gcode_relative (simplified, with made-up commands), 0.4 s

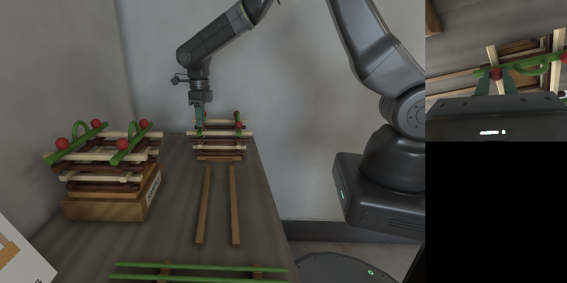R 626 -84 149, 0 0 -100, 14 -99 0, 24. Base. Camera 332 597 397, 31 -86 -40, -94 -34 -1

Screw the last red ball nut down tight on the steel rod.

G91 G1 X0.3 Y0.0 Z-0.2 A0.1 B0.3 C-47.5 S13.9
